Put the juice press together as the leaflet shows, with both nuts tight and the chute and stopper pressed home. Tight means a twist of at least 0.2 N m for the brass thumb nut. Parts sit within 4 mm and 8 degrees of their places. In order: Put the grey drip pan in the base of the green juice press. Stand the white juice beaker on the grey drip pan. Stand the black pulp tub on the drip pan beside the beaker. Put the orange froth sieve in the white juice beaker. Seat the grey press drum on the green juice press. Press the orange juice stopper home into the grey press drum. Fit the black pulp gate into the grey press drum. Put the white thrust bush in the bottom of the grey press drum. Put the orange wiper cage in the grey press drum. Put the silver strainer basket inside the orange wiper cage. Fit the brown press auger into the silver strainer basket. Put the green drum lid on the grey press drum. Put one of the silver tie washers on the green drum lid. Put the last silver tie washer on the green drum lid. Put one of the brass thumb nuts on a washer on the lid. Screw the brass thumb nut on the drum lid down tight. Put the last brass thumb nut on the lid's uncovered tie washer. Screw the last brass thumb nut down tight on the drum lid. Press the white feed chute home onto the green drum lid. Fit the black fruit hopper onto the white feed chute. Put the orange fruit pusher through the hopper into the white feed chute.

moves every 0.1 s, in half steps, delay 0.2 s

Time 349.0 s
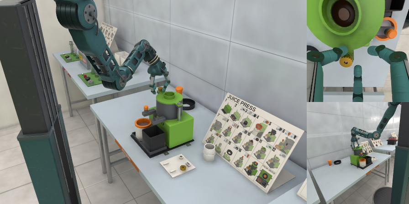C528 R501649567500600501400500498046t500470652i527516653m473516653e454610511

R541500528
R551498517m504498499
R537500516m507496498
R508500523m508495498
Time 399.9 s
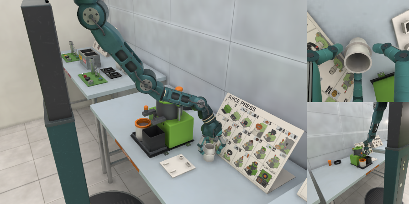C528 R561700506500600500412500547066t500459653i535520653m464521653e487612511

Rt500513496i483490494m517490494
Rt500521492i474485488m525485488
Rt500525490i470483484m530483484
Rt500525489i470483483m530483483
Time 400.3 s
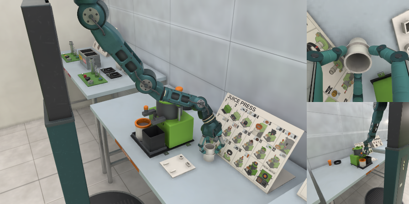C528 R561701506500600500412500547047t500468652i527516652m472516652e487612511

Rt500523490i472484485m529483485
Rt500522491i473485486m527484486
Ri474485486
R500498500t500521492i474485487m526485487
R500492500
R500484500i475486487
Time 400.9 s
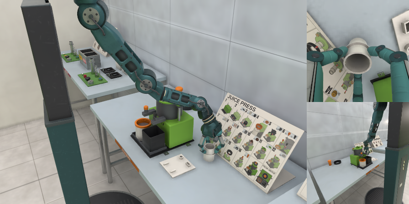C528 R561700506500600500412500547045t500469652i526515652m473516651e487612511

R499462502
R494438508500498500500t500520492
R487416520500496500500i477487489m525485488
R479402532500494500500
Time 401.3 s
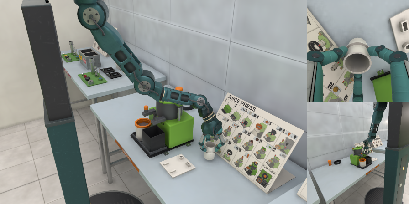C528 R561694506500600500412500547045t500468652i525514651m473516651e482616511

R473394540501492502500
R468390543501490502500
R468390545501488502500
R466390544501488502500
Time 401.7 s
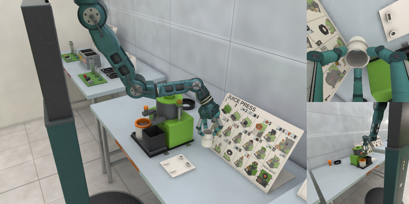C528 R556673513501600500410500543045t500468652i524514651m472516652e473620514

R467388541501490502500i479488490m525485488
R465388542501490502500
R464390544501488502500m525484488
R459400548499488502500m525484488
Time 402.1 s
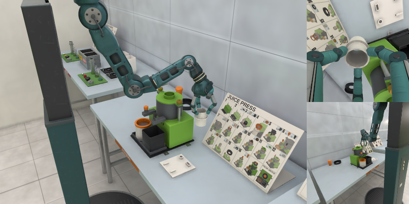C528 R548649522501600501406501535045t500468652i525514651m472516652e473619517

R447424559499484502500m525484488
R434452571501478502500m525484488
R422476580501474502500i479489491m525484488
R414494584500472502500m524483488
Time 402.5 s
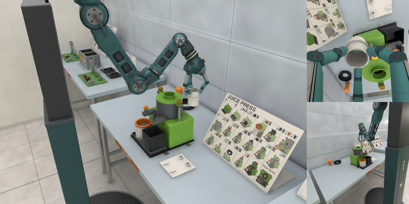C528 R538630534501600500403501524045t500468652i525514651m472516652e474618523

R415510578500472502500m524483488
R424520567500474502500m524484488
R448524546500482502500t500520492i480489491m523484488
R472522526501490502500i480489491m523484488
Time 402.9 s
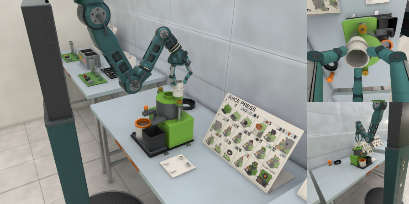C528 R520629551501600500400501504045t500468652i525514651m472516652e464621527

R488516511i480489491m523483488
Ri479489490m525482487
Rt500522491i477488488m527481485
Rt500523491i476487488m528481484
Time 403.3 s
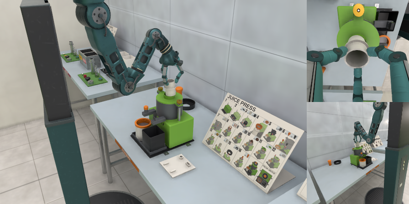C528 R514631555502600500400502497045t500468651i525514651m472516652e461622527

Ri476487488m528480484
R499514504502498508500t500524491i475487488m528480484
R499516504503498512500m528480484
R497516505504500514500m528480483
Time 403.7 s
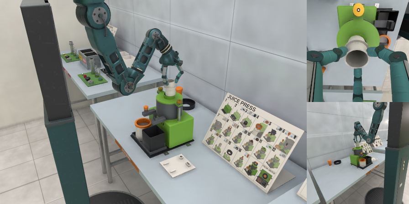C528 R514631555501600500400501497045t500469651i524514651m472516652e461622527

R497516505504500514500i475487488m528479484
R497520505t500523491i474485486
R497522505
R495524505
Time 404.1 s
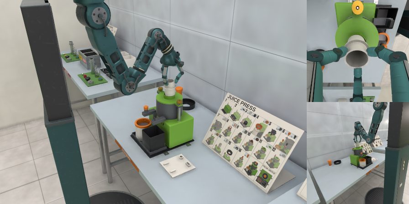C528 R514631555496600503400496497045t500469651i524514651m472516652e463622527

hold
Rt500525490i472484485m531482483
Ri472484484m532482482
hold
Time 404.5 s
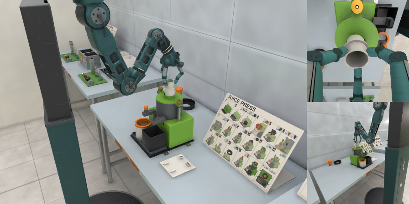C528 R513632555496600503400497497045t500469651i524514651m472516652e462622527

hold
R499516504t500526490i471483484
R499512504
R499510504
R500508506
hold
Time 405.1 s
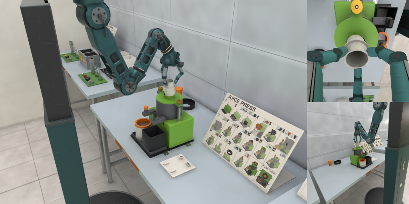C528 R513632555496600503400496497045t500469651i524514651m472516652e463622527

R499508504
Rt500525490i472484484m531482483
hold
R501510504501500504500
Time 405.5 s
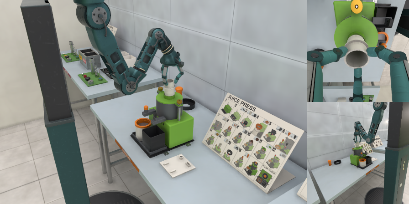C528 R513631555495600503400495497045t500469651i524514651m472516652e463622527

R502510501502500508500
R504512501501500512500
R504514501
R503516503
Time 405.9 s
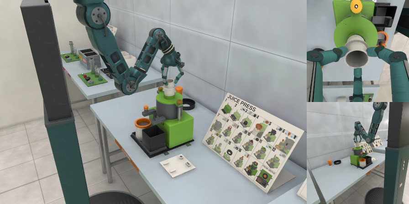C528 R514631555492600504400492497045t500469651i524514651m472516652e464621527

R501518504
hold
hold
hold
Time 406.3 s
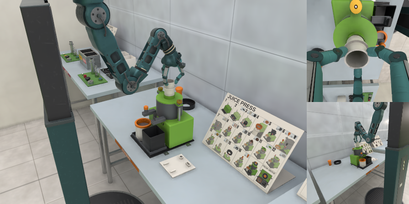C528 R514632555492600504400492497045t500469651i524514651m472516652e464621527

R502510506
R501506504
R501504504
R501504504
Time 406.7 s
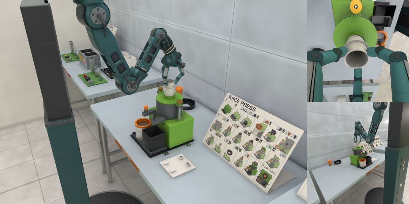C528 R514631555491600504400491497045t500469651i524514651m472516652e465621527

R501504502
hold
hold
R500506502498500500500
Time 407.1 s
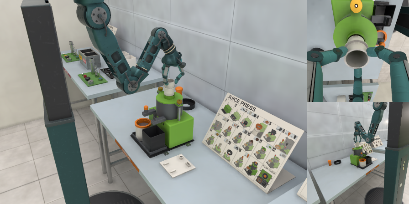C528 R514631555491599504401491496045t500468651i524514651m472516652e465621527

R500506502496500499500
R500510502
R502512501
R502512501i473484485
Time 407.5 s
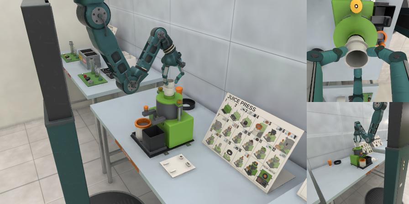C528 R514631556492600503400492496045t500469651i524514651m472516652e465621527

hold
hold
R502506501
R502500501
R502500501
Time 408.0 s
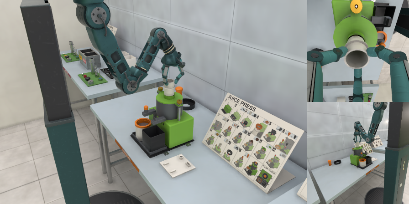C528 R514631555492600503400492496045t500469651i524514651m472516652e465621527

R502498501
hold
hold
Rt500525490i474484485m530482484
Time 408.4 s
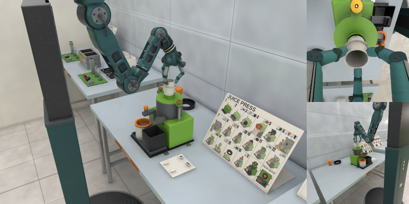C528 R514631556491600502400491496045t500468651i524514651m472516652e465621528

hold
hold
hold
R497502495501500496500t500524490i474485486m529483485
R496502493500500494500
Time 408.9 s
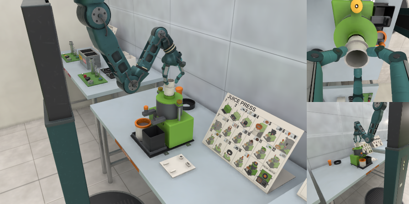C528 R514631556491600502400491497045t500468651i524514651m472516652e466620528

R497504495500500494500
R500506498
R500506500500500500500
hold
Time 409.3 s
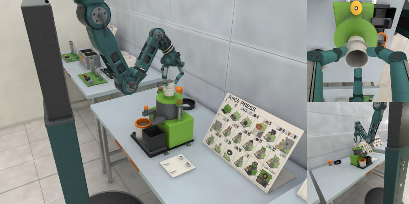C528 R514632555495600503400495496045t500468651i524514651m472516652e463622526

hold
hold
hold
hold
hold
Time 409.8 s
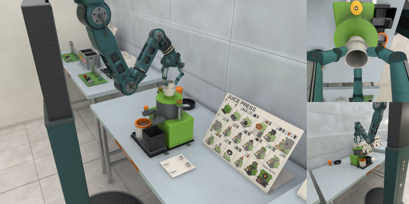C528 R514632555495600502400495497045t500468651i524514651m472516652e463622526

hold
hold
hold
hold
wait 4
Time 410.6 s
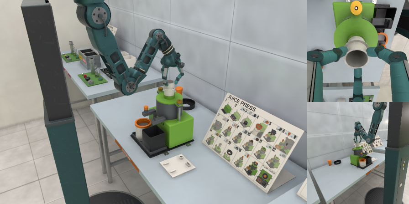C528 R514632555495600502400495497045t500468651i524514651m472516652e463622526

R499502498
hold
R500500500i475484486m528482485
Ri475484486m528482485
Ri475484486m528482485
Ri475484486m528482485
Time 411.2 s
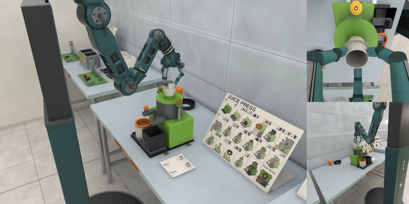C528 R514632555494600503400495497045t500468651i524514651m472516652e463622526

R500500500i475484486m528482485
R500506500i475484486m528482485
R500510500i475484486m528482485
R500514500i475484486m528482485
R500518500i475484486m528482485
R498520499i475484486m528482485
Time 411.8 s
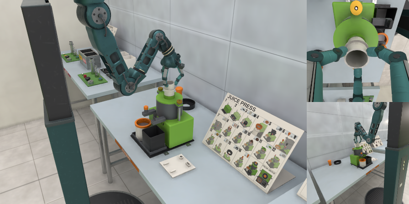C528 R514634555495600502400495496045t500468651i524514651m472516652e461622525

R498518499i475484486m528482485
R500524498t500525490i475484486m529482485
R500530500
R499530498i473485486m531482484
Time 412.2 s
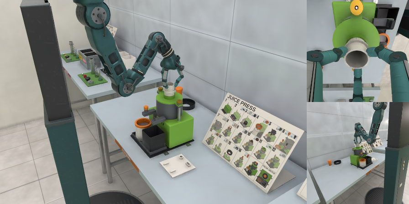C528 R514636555496600503400496496045t500468651i524514650m472516652e460623524

hold
R500524498i472484485m532482483
R499518498t500526489
R499510498
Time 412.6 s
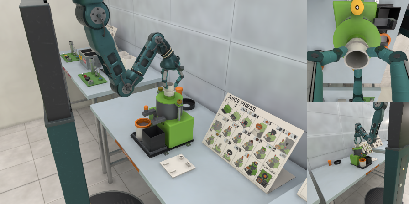C528 R514636555496600504400497496044t500469651i524514650m472516651e460623524

R499500498
R499496498
R499492498
hold
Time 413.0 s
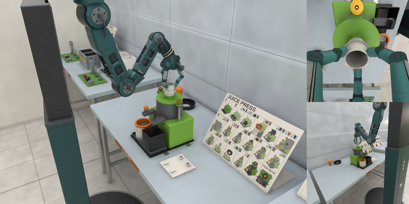C528 R514636555495600503400495496045t500469651i524514650m472516652e461623525

R499492498
Rt500525490i473484484m531482483
hold
Rt500519493i479488490m524486489
R499496498t500506498i493496497m508495497
R499500498t500499500i501500500m499500500
Rt500499500
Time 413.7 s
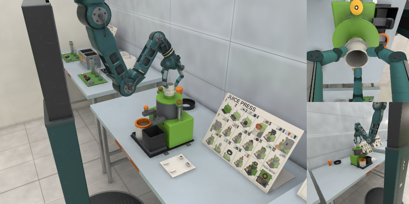C528 R514635555494600502400495496045t500468652i524514651m472516652e461623525

Rt500499500i501501500m499501500
R499502498t500498500i502501500m499501500
Rt500495500i506504500m496502500
Rt500494500i507504501m496503500
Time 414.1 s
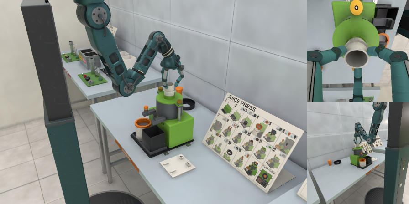C528 R514635555495600503400495497050t500466652i526515651m470518652e461623525

Rt500497500i506504501
R500500500
hold
Ri501501500
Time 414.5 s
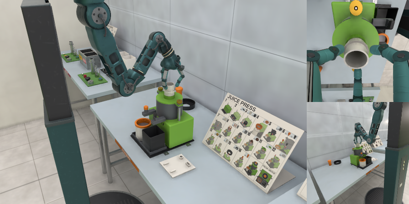C528 R514635555495600503400495497062t500461652i533519652m465520653e461623525

Rt500499500
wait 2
R500490500t500494500i506503500m495503500
R500480500t500489500i510506500m491505500
R500476500t500484500i515508500m486508500
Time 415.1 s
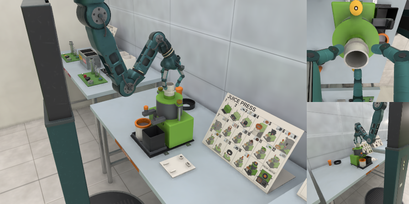C528 R514635555494600502400495497065t500459652i535520652m464521653e461622525

R500480500t500482500i516509500m484509500
R500488500t500482500i517510500m484510500
Rt500482501i516509500m484509500
Rt500485501i515509500m485509500
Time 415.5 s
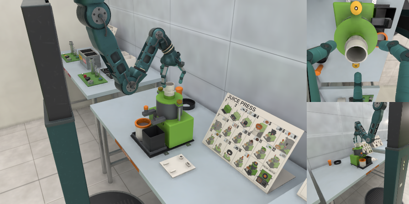C528 R514631555495600503400495496106t500438652i552530653m447530653e464621527

Rt500489500
Rt500493499
hold
Rt500499500
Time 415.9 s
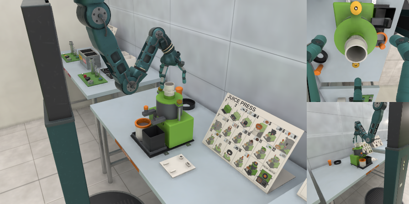C528 R514631555495600502400495496139t500422653i567539653m433539653e464621527

B500500502
B500500509
B500500520
B500500531
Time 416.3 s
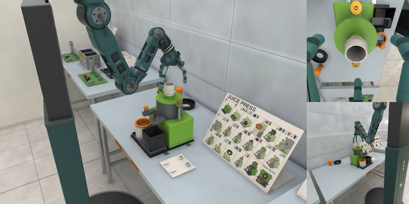C528 R513631555494600502400495496140t500421653i567539653m432539653e463621527

R498498502 B500500540
B500500549
B500500558
B501500565
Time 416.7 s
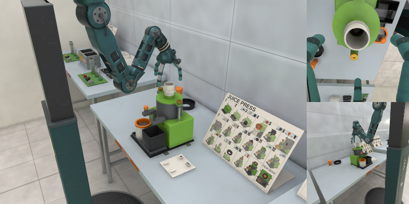C528 R506630566494600502401495484140t500421653i567539653m432539653e460621532

B501500570
R500500502 B500500575
B500500578
R498500500 B501500579
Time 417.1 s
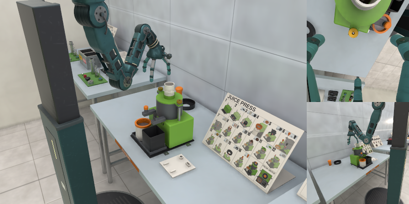C528 R491630582494600500407495464140t500421653i567539653m432539653e453621540

B501500578
B501500577
B501500575
B501500571
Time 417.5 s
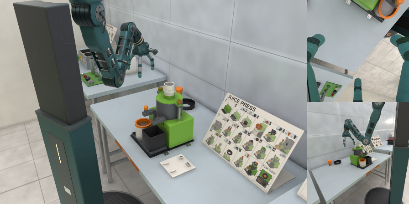C528 R469630597494600499418495443140t500421653i567539653m432539653e443621546

B501500565
B501500557
B501499549
B500499540
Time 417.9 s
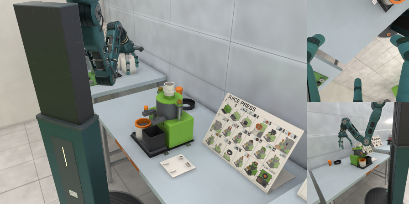C528 R450630604494600498431495428140t500421653i567539653m432539653e434621550

R503500499 B500499530
B501499519
hold
R503500500 B507499495
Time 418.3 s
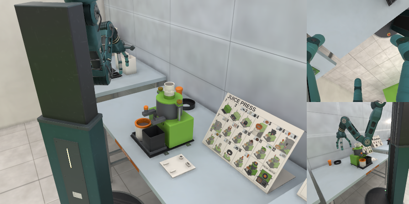C528 R440630607495600497438495422140t500421653i567539653m432539653e429621551

B519499478
B534498465
B546498457
B554498450
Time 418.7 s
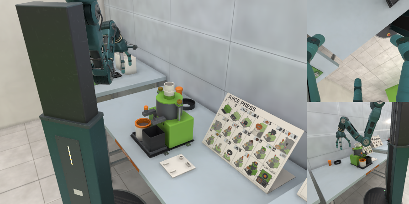C528 R450630611495600498433495426140t500421653i567539653m432539653e435621557

R507504508 B556498445
B552498447
B544499455
B532500468
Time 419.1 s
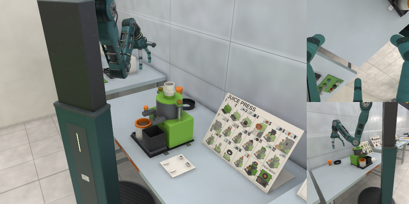C528 R479631628494600498421494439140t500421653i567539653m432539653e454621576

R494496494 B517500484
hold
hold
hold
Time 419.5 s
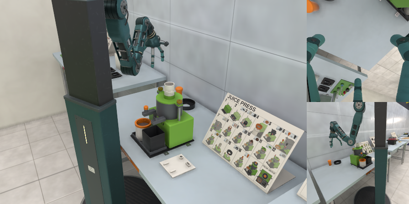C528 R489631633494600499418494444140t500421653i567539653m432539653e461621582

hold
R503502503
hold
hold
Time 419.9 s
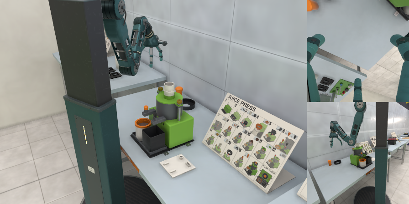C528 R488630632494600499418495444140t500421653i567539653m432539653e461621582

hold
hold
hold
R502506501
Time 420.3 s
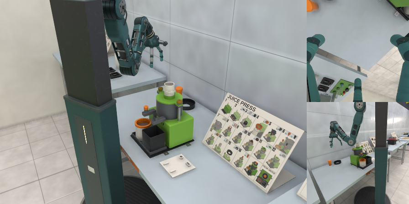C528 R488630632494600499417495444140t500421653i567539653m432539653e461621582

R502518501e500518500
R500534500e501536503
R498546499e500546500
R500552500e498546493
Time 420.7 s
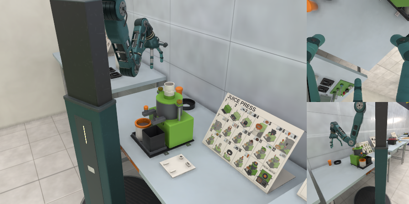C528 R489635632494600499417494444140t500421653i567539653m432539653e461625581

R500550500e497544495
R500544500e500542500
R500542500e500542500
R500536500e503540505
